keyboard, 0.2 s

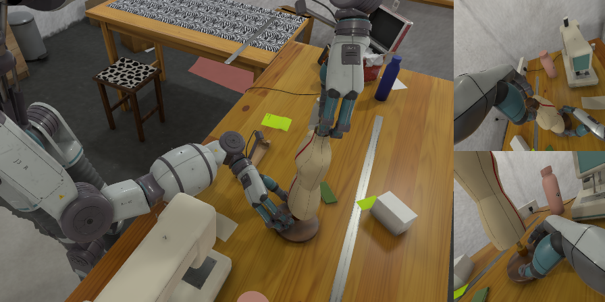R 193 787 560, 81 51 -28, -22 -18 -96, 64, tips 23 16 154, 30 100 154, 6 101 155. L 220 442 545, -1 100 1, 4 -1 100, 35, tips 22 -31 153, 34 -86 155, 9 -86 154. Base. Camera 1602, 2 70 71, 100 -3 0

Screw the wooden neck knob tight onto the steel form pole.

R> z3 L> f1 s1 q15
